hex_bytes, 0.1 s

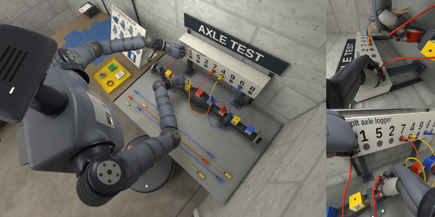R -27 890 609, -2 77 64, 100 -4 7, 0, tips 22 40 124, 18 51 125, 6 44 64, -10 41 57, -22 41 52. L 2 808 722, 54 67 51, -69 1 72, 0, tips 17 -40 124, 16 -59 126, 6 -44 65, -10 -42 58, -22 -41 52. Base. Camera 1027, -13 91 40, 99 14 0

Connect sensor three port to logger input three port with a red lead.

8388067ED800800800FFF8197BF80D80182580D80080080080080080080080080082E7E97EF81A80E80BFFF800800800800800800800800800800800800800800800800800800
